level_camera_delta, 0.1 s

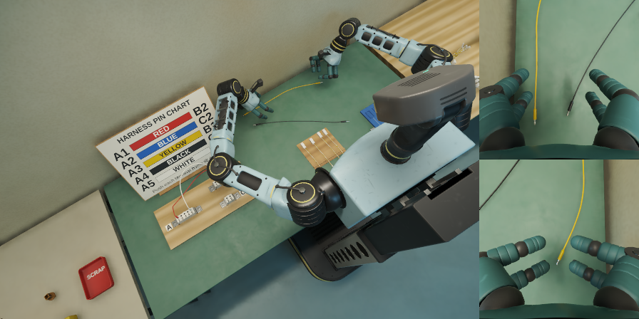R 220 991 793, -45 85 -28, -52 0 85, 27, tips 19 -22 109, 19 21 109, -19 21 109, -19 -20 109. L -24 983 656, 49 85 22, 50 -7 -86, 80, tips 19 48 131, 19 -48 131, -19 -48 131, -19 48 132. Base. Camera 1056, -11 92 39, 99 12 0

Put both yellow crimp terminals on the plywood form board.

R500500500500500500509t500496502i500506501m500506502r500494502 L500500500t500500500i500500500m500500500r500500500 B500500500
